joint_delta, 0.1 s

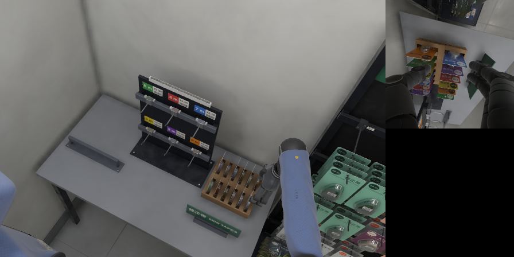R joints 110 61 -119 88 -73 19 -72, 775 -539 183, 0 19 -98, -99 -15 -3, 87, tips 0 -55 176, 15 54 178, -15 54 178. Torso joints 630. Base. Camera 31 -493 1533, 53 20 -82, 45 -89 8

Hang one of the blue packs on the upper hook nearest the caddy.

R491521513499508548480501t500500500i500500500m500500500 B500500500
